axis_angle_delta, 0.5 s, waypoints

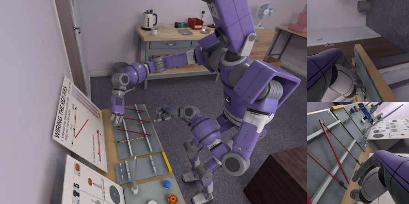R 629 -78 55, 31 0 -95, 1 100 0, 17, tips 15 31 124, 24 62 126, 6 63 126, -10 40 66. L 416 -75 34, 84 -4 -53, 4 100 0, 0, tips 15 -38 124, 17 -51 126, 6 -44 71, -10 -40 62. Base. Camera 671 625 710, -26 -76 -60, -96 28 7

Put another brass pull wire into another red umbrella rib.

right position: 0.0 0.0 0.0; gripper: 1.7; thumb: 0.0 -0.1 0.0; index: 0.0 0.0 0.0; middle: 0.0 0.0 0.0; ring: 0.0 0.0 -0.1
left position: 0.1 0.1 -0.1; thumb: 0.0 -0.2 -0.1; index: 0.0 0.2 -0.1; middle: 0.0 0.0 0.0; ring: 0.0 0.0 0.0
